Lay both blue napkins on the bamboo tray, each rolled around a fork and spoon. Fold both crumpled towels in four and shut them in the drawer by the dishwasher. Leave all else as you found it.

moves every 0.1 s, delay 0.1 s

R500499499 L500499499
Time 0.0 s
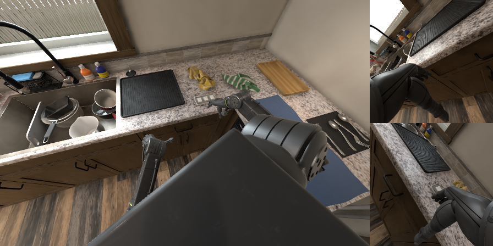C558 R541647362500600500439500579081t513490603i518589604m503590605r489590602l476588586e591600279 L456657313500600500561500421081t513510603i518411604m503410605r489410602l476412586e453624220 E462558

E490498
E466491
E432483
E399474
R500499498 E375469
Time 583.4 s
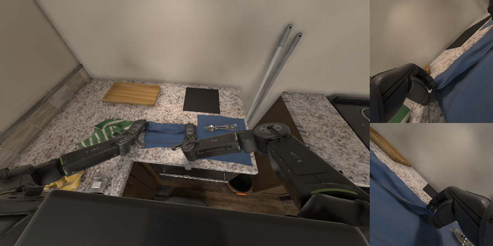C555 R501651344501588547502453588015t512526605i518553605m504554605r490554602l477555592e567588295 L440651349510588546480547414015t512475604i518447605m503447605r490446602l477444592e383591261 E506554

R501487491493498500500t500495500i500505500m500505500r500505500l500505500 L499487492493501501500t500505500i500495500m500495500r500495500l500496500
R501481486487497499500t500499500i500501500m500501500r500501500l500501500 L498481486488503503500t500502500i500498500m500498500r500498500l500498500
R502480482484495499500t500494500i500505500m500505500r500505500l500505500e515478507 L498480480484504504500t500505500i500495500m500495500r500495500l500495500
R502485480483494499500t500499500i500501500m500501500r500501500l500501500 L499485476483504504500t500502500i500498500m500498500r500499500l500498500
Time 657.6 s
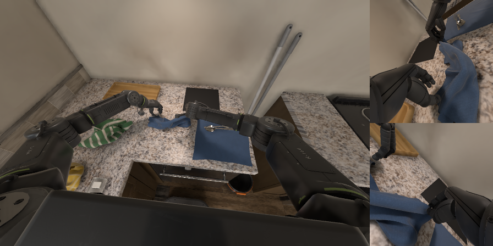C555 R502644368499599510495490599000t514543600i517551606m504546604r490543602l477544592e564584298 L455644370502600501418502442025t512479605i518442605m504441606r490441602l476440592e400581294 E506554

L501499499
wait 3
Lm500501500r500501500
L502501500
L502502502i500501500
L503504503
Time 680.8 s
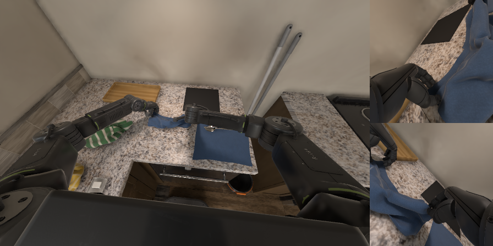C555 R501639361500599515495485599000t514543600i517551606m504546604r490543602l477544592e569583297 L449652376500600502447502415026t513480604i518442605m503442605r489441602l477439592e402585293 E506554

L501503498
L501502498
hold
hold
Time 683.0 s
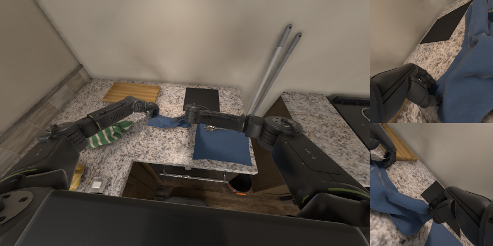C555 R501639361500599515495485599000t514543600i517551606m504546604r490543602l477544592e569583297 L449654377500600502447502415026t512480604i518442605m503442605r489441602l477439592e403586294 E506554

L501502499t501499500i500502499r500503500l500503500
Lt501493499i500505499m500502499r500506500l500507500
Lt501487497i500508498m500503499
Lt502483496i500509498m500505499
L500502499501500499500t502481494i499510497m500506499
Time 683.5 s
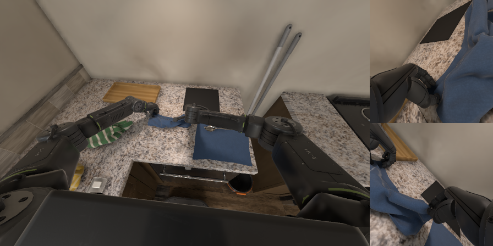C555 R501639361500599515495485599000t514543600i517551606m504546604r490543602l477544592e569583297 L449654377500600502447502415017t513475603i518446604m503443604r489446602l477444592e403586294 E506554

Lt501488496m500505499r500502500l500502500
L500502498t500495498i500504499m500504499r500503500l500503500
Lt500499500i500503500m500502500r500504500l500504500
Lt500501501i500502500m500501501
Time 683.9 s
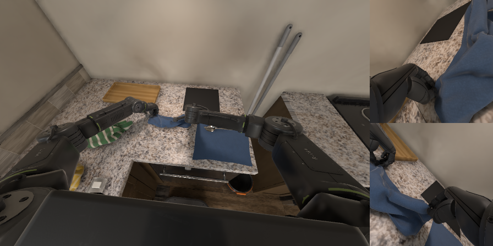C555 R501639361500599515495485599000t514543600i517551606m504546604r490543602l477544592e569583297 L448654376501600503447503415000t514463600i517452603m503449603r489449602l477447592e403586293 E506554

L501502498501500500500r500503500l500503500
L501503498t500499501i500503500m500501501
Lt500498500m500501500r500502500
L500503498501500499500t501493498i500506499m500503500l500501499
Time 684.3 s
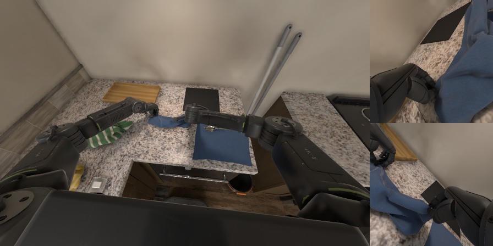C555 R501639361500599515495485599000t514543600i517551606m504546604r490543602l477544592e569583297 L449654377502600504447504415000t514464601i517452603m503450604r489452602l477451592e402587293 E506554

Lt501492497i500507498r500502500l500502500
L500503498501500499500t501489495i500508497m500504499l500502500
Lt501487494i500510496m500505498r500502500
L501503498501500499500t502482491i499513495m500506498
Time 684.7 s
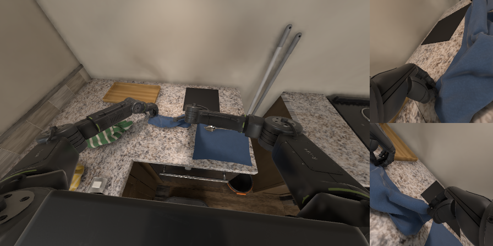C555 R501639361500599515495485599000t514543600i517551606m504546604r490543602l477544592e569583297 L448654377503600505447506415000t514464601i517453604m503451604r489454603l476453592e402587293 E506554

Lt502480489i499514494m501506497l500501500
L501503498501500499500t503476487i499517493m501508497r500501500
L500503498501500500500t504475486i500518492l500502500
Lr500501500
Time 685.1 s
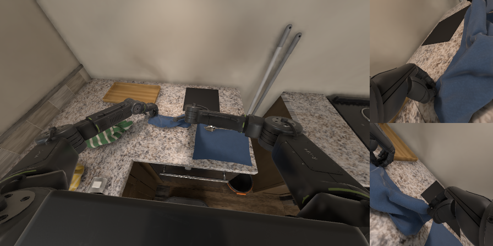C555 R501639361500599515495485599000t514543600i517551606m504546604r490543602l477544592e569583298 L449654377504600506447507415000t514463601i517453604m504453604r489456603l476454592e402587293 E506554

Lt504474485i500519491m500508496r500502500
L500502499m500509496l501501500
Li500520491
L500503499l500501500
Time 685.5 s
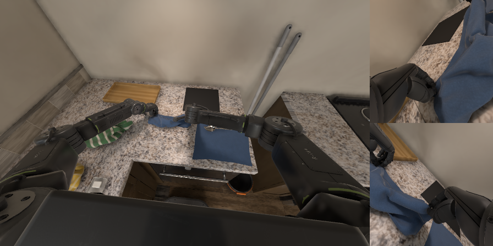C555 R501639361500599515495485599000t514543600i517551606m504546604r490543602l477544592e569583298 L449654377504600507447508415000t513463602i516452605m503453604r489457603l477456592e401587292 E506554

hold
Lt503474484m501509496r500501500l500501500
L501503498i498520491
hold
Lt503473484l500501500
Li498520490m501509496r500501500
hold
Li498521490l500501500
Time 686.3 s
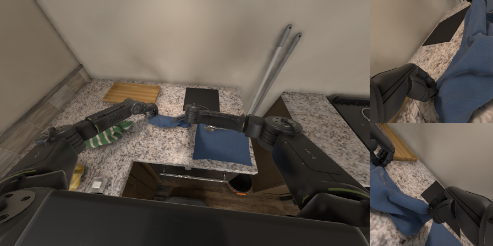C555 R501639361500599515495485599000t514543600i517551606m504546604r490543602l477544592e569583297 L449654377504600507447508415000t514462602i518453606m503455604r489459603l477458592e401587292 E506554

hold
hold
Lt504473483m501509496r500501500
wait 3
L500501498i498522489
L500498498
L500493498
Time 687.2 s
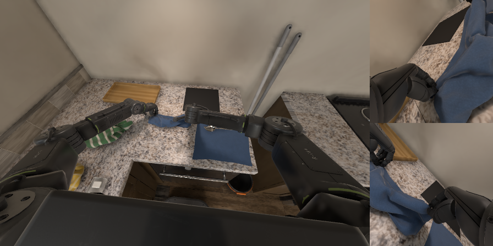C555 R501639361500599515495485599000t514543600i517551606m504546604r490543602l477544592e569583297 L449654377504600507447508415000t514462602i518453606m504455605r489461603l477459592e401587292 E506554

L500488499l500501500
L500484499t504472483
L500484498
L501487498
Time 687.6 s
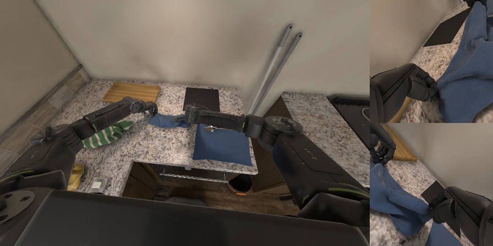C555 R501639361500599515495486599000t514543600i517551606m504546604r490543602l477544592e569583297 L448651376504600507448508415000t514462602i519453606m504455605r489461603l477459592e400586291 E506554

L501490498m500510495
L501494499
hold
Lr500501500
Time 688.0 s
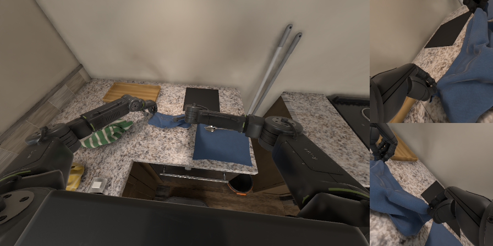C555 R501639361500599515495485599000t514543600i517551606m504546604r490543602l477544592e569583297 L448648376504600507447508415000t514461602i519453606m503456605r489461603l477459592e399585291 E506554

hold
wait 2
L498496497501497500500
L495492494502494499500
R502499499 L492487490503490498500
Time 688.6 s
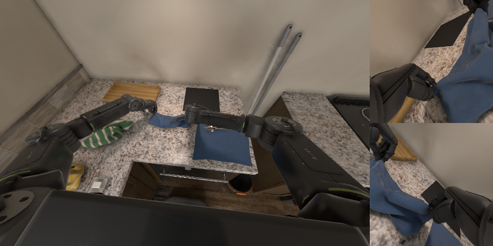C555 R501639361500599515495486599000t514543600i517551606m504546604r490543602l477544592e569583297 L448648376504600507448508415000t514461602i519453606m503457604r489462603l477459592e399584291 E506554

L489484486504488498500
L489483483504487498500i497523489
R502499498 L489483482504488498500
R502498497 L491485481504491498500
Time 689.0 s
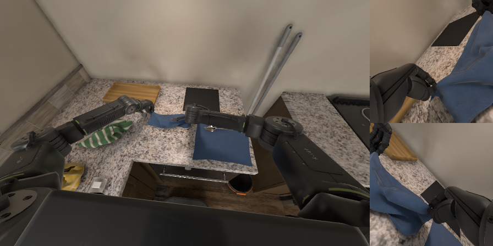C555 R501639361500599514495486599000t514543600i517551606m504546604r490543602l477544592e570582297 L445643373505599511459512410000t514461602i519452606m503457604r489462603l477459592e393584286 E506554

R502497494501500500500 L492486479504494498500i498524489l500501500
R501495488502499501500 L493487477503496499500
R501493482503498501500 L494488475503497499500t504472483
R500492477504497501500 L495489474503497499500t504472482
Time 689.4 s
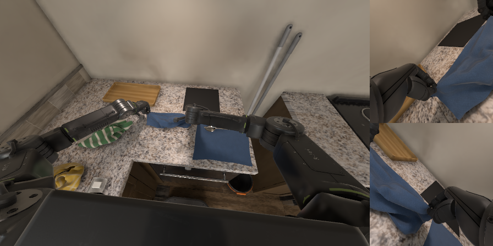C555 R502638359500599515495485599000t514543600i517551606m504546604r490543602l477544592e571583296 L442638366505599516468517407000t513461602i518453607m503457604r489462603l476460592e387583279 E506554

R500491475504497501500 L495491474
R499493474503497500500 L496494474i498525488m501509495
R499496475e508501497 L497497474501499500500
R498501475e505503497 L498501474
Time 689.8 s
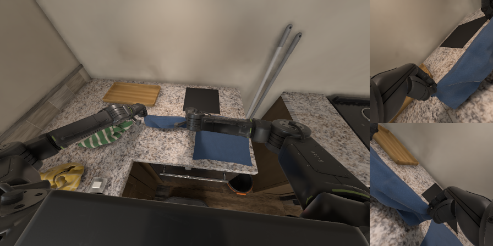C555 R501635352498598520492480598000t514543600i517551606m504546604r490543602l477544592e575584295 L439635358506598519470520407000t513461602i518453607m502457604r489462603l476460592e382580273 E506554

R498505474e503505496 L498504474t504471482m503508496
R498508474e502508495 L498507474
R499510474e502509494 L499510474
R499511475e501510494 L499512475m500509495
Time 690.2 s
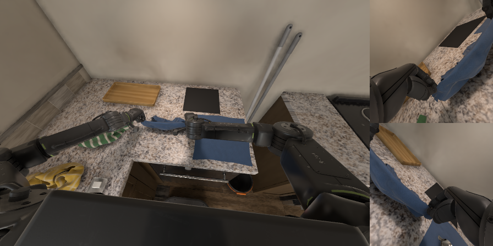C555 R500636344498598520491480598000t514543600i517551606m504546604r490543602l477544592e577585293 L438636350506598520471521406000t514461603i518453607m504457605r489462603l476460592e379578267 E506554

R499513476e500510494 L499513476499500500500
R498515478499500500500 L499515478498500500500
R498516481498499500500 L499516480
R499517483497499500500 L499517483497500501500
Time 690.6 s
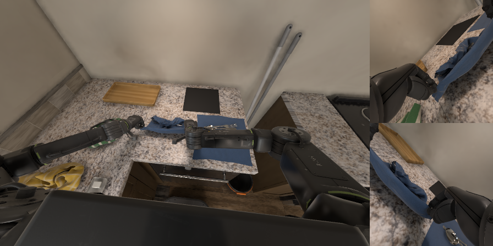C555 R500640336498598520491480598000t514543600i517551606m504546604r490543602l477544592e577588291 L438640343506598519471520406000t513461603i518453607m502457605r489462603l476460592e377577263 E506554

R499516485496499500500 L499516486497500501500
R500514489497499500500 L500513489497500501500
R500510492498499500500 L501510491497501501500
R501506495499499500500
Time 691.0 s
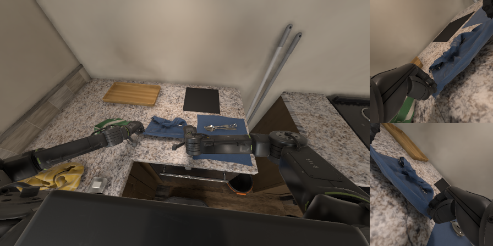C555 R499646331498599516489484598000t514543600i517551606m504546604r490543602l477544592e577591290 L437646338505599516471517406000t513461603i518453607m502458605r489462603l476460592e377578262 E506554

hold
hold
hold
hold
hold
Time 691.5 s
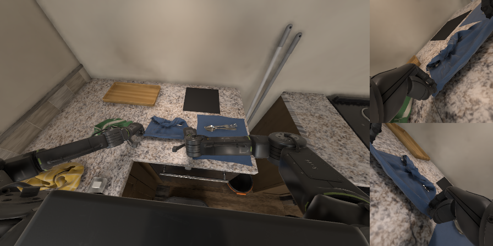C555 R499648330498599515489485598000t514543600i517551606m504546604r490543602l477544592e577592289 L437648337505599514470515406000t513461603i518453607m502458605r489462603l476460592e377578262 E506554

hold
R500500500
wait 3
R501501497499500500500 L500501497
R501502494 L500503495499499501500
R501505491497499500500 L499506492498499501500
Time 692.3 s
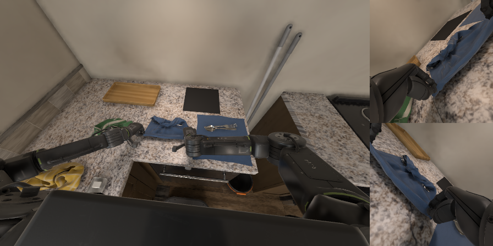C555 R499648330498599515489485598000t514543600i517551606m504546604r490543602l477544592e576592289 L437648336505599514470515406000t513461603i518453607m502458605r489462603l476460592e377578261 E506554

R501507488496499500500 L499508489496500501500
R501508488496499499500 L499508488496500501500
R501508489496499499500 L499508489496500501500
R501506491 L499506491
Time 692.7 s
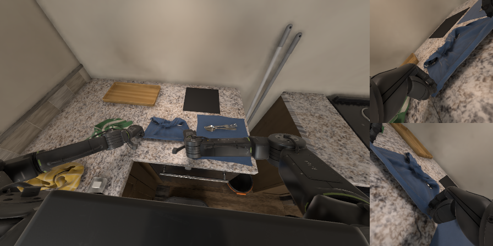C555 R499650327498599511488489599000t514543600i517551606m504546604r490543602l477544592e577593288 L437650334503599511471511405000t513461603i518453607m502458605r489462603l476460592e376579261 E506554

R501504493498499500500 L499505493498500501500
R501502495
hold
hold
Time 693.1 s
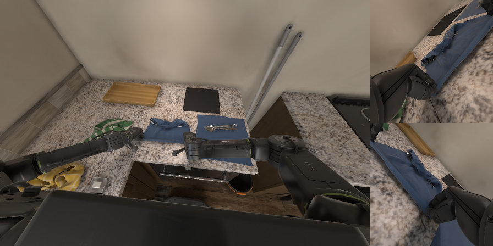C555 R499652325499600508487492599000t514543600i517551606m504546604r490543602l477544592e577594288 L436652331503600508471509405000t513461603i518453607m502458605r489462603l476460592e376579261 E506554

L501499499
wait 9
Rt503520488i500479491m500492496 Lt504473484i498524489l500499500
Rt501509496i500485495m500496498r500502500l500502500 Lt502484492i499516493m502504497r500497500l500496500
R501500499t500495502i501492498m500499500r500504500l500504500 Lt500501500i499505498m501498500r500495499l500493500
Rt499489504i502495499m500501500r500505500l500505500 Lt499507502i499500499m501496501l499491501
Rt498488504m500501500r500503500 Lt497509502i497500499m501495501r500493500l500494500
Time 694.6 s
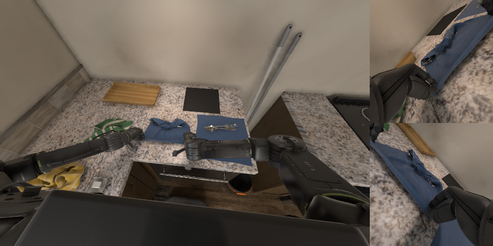C555 R499652325499600508486492599000t514542601i517551606m504546605r490544602l477546592e577594288 L436652331502600508471508405000t515461603i521453607m503457605r490459602l477457592e376579261 E506554

Rt498490503i500496499 Lt498508501i498501498
Rt499496501i500499500m500501501 Lt499504500i499500499m500499500l501499499
Rt500499500 Lt500501500
Rt500499500i500504501m500503501r500503500l500503500 Lt500502500i500496501m500498500r500497500l500497500
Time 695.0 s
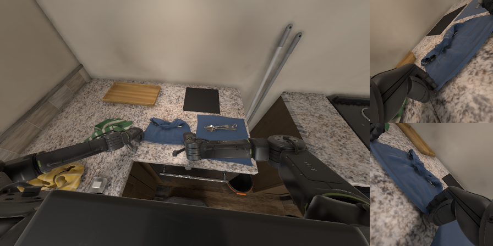C555 R499652325499600508486492599004t512530605i518546605m504547605r490547602l477549592e577594288 L436652331502600508471508405005t512470604i517453605m504452605r489453602l477451592e376579261 E506554

Rm500502500 L501499498l500497500
R500500498i500503500 Lt500501500
Re499497503 Lm500499500
Rt500497500i500503500m500503500r500503500l500503500 Lt500503500i500497500m500497500r500497500l500497500
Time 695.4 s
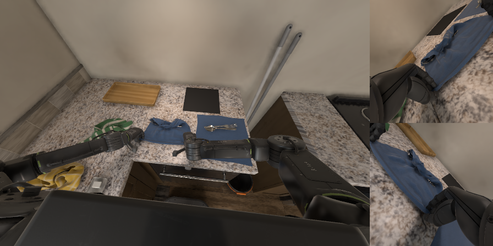C555 R499652325499600508487492599008t512529605i518550605m504549605r490550602l477552592e577594288 L436652331502600508471508405009t512471604i517450606m504450606r489450602l477448592e376579261 E506554

Ri500503500 L501500498r500497500l500497500
R501499498t500496500i500504500m500504500r500504500l500503500 Lt500504500i500496500m500496500r500496500l500496500
R501499497t501496500i500504500m500504500r500504500l500504500 L501499497t500504500i500496500m500496500r500496500l500496500
R501494495 L501493495t501504500m500496500r500496500l500496500
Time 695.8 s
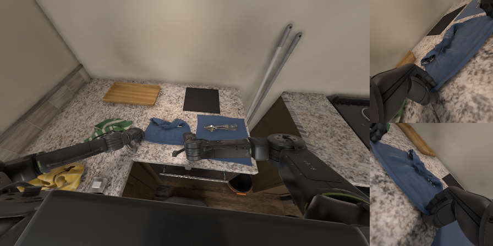C555 R499652324499600508486492599015t512526605i518553605m504553605r490554602l477555592e577593288 L436652331502600508471508405015t512475604i517447606m504447605r489446602l477445592e376579260 E506554

R500483493t500495500i500505500m500505500r500505500l500505500 L500482492t501505500i500495500m500495500r500495500l500495500
R500474495t500496500 L500474494
R500471502 L501472501500501500500
R501473515500499500500 L502474513500502500500t500501500
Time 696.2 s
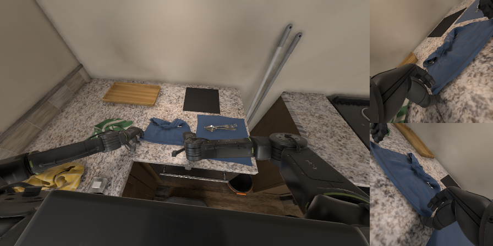C555 R499647323499600508487492599025t512521605i518558605m503558605r490559602l477560592e577592289 L436647329502600508471508405025t513480604i517441606m504442605r489441602l477440592e375575260 E506554

R501476531500498500500e499480513 L502478528500504500500
R501479545501497500500e497478515 L502481540501505500500
R500482554501496500500e494478515 L503484549501506500500e511507526
R500485554501496500500e492482513 L503487549501506499500
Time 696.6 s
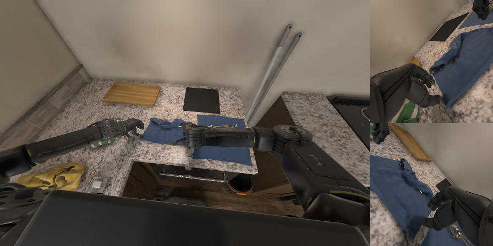C555 R498639334499600508484491598026t513520605i518559605m503559605r490559602l477561592e577587292 L436640339503600508466509406026t513480604i517441606m504441605r489441602l477439592e375574263 E506554

R501489547501497501500e492485511 L504490542501505499500
R502492534501498501500e493491507 L503494530501504500500
R502495519e496495504 L502496517
R501497507
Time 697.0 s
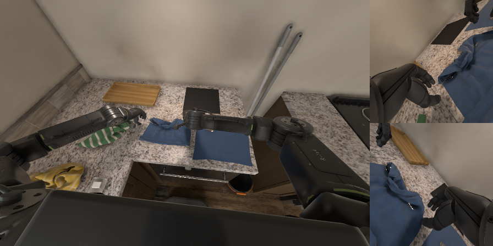C555 R498636348498600508481491598026t513520605i518559605m503559605r490559602l477561592e575581296 L437637352504600508461509408026t513480604i517441606m504441605r489441602l477439592e379576271 E506554

L501499500501500500500
R501499499501500500500
R501500499
L501499499
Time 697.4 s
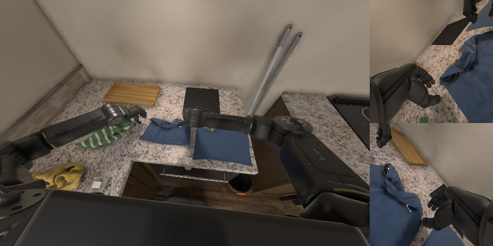C555 R498636350498600509480491598026t513520605i518559605m503559605r490559602l477561592e574581296 L437637354504600509461510408026t513480604i517441606m504441605r489441602l477439592e380577272 E506554

Rt500499500m500501500r500501500l500501500 Lt500498500i500502500m500502500r500502500l500502500
R499499502500498500500 L503499504t500495499i500504499m500502499
R497499506500495500500i500501500 L504499509500501500500t500498500i500503500m500502500
R494500511500490500500t500499500m500501500r500501500l500501500 L507500517i500502500r500504500l500504500
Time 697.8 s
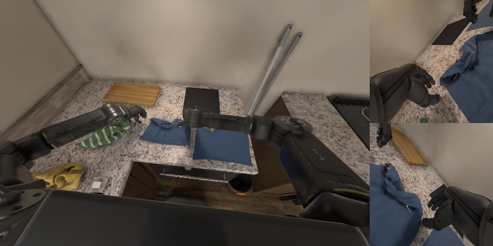C555 R498636350498600509480490597027t512520605i518559605m503559605r490560602l477561592e574581296 L438637354504600509461510409022t513477604i517444605m504443605r489442602l477441592e380577272 E506554

R492501515500486500500t500498500i500502500m500501500l500501500 L508501522499502501500t500491498i500505499m500503499r500506500l500506500
R490502517499484500500m500501500r500501500l500501500 L511502525499503501500t499500500i500502500m500502500r500501500l500502500
R489503517499483500500m500501500l500501500 L511502525t500497500i500505500m500505500r500504500l500504500
R488503516499483500500 L512502522500503500500t500499501r500503500
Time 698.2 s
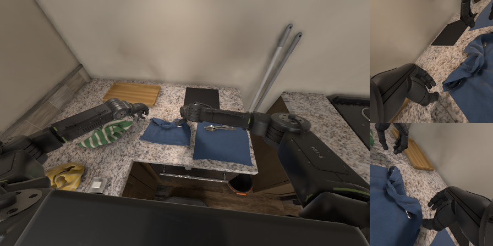C555 R495637355497600508465492593030t512518605i518561605m503560605r490561602l477562592e572579298 L440638362504600508458508409015t513474604i517447605m504445605r489446602l477445592e384579277 E506554

R487504514499483500500 L512503520500503501500i500504500m500505500r500505500l500504500
R487506513499483499500 L512505517499503501500t500497500
R487508512498483499500 L513508516499503501500t501494498i500504499m500502499
R488509510498485498500 L513510513499503501500t502484494i500510497m500504498
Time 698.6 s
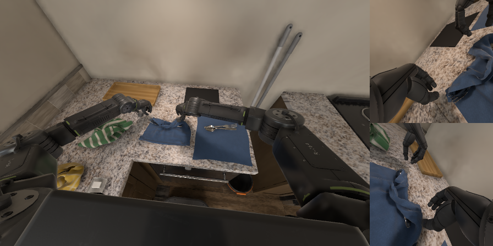C555 R490639361497600506447494584031t512518605i518561605m503561605r490561602l477563592e568577300 L444639369503600506455507411009t513472604i517451605m504450605r489451602l476449592e390582284 E506554

R489509508498486498500e476495507 L513511511499503501500t500499500i501500500m499500500
R492508506498489498500e479496505 L510509507t500494499i500503499m500502500
R494506504499492499500e483498503 L508507504499501501500t500501501i499500500m500500501
L505504501t499504501i500499500m500499500
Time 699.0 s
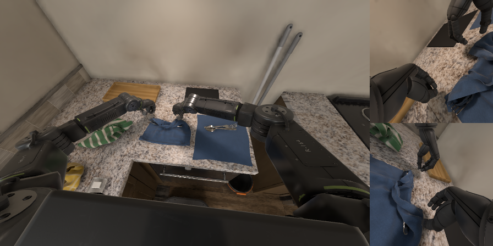C555 R487642363499600502434498575031t512518605i518561605m503561605r490561602l477563592e561575302 L447643372503600505452505412000t513465603i518455604m503452604r489451602l476449592e395584288 E506554

R498501499500498500500 Lt499505502i500497501m500499501
hold
Lt500502501
hold
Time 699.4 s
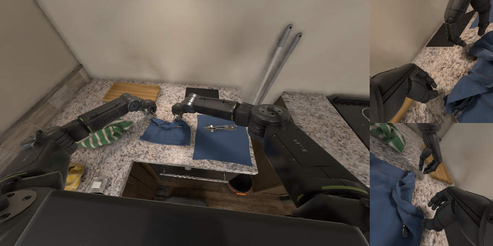C555 R486643364499600502432498573031t512518605i518561605m503561605r490561602l477563592e558575302 L448644373502600504452505412005t512469604i518452605m503451606r489451602l476449592e397585289 E506554

hold
L501499499500502500500
R501499498500499500500 L500499498500506500500
L500499498500512500500
R500500498500498500500 L499499497500517501500
R499500498500497500500 L499499497499521501500
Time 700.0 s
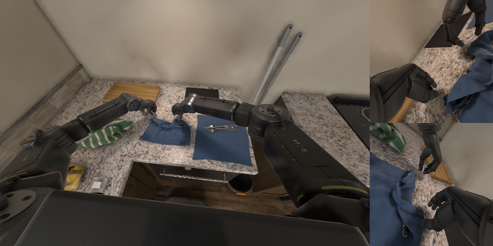C555 R486643364499600502432498573031t512518605i518561605m503561605r490561602l477563592e558575302 L448645373502600504447505415005t513470604i518452605m503452606r489451602l476449592e397585289 E506554

R499500498500497500500 L499499497499522501500
R499500497500497500500 L500499497499522501500
R499501497500497501500 L500499497499521501500
R499501497500497501500 L500499497499520501500
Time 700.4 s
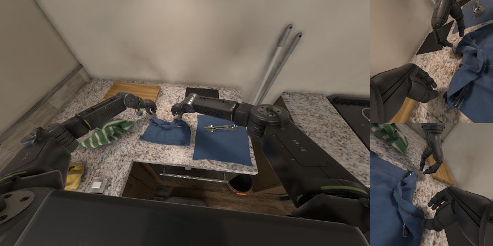C555 R485643364499600502429498571031t512518605i518561605m503561605r490561602l477563592e558575302 L447645372502600502428503430005t513470604i518452605m503452605r489451602l476449592e398584291 E506554

R499502498 L500499497499519501500
R499502498500498500500 L500500497499517501500
R499502498500498500500 L499500497500516501500
R499502498500498500500 L500500497500514500500
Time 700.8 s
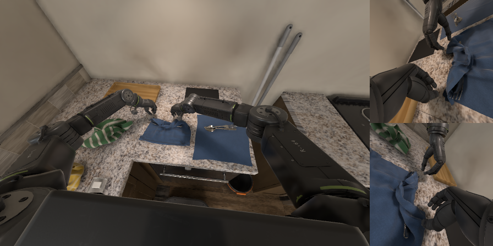C555 R484644364498600501427498569031t512518605i518561605m503561605r490561602l477563592e557576302 L447645372501600501415502448005t513470604i518452605m503452605r489451602l476449592e400584293 E506554

R500502497500498500500 L500500497500513500500
R500503497 L500500497499511500500
R501503497500499500500 L500500498499509501500
R500504498500499500500t500501500i500499500m500499500 L500500498500507501500
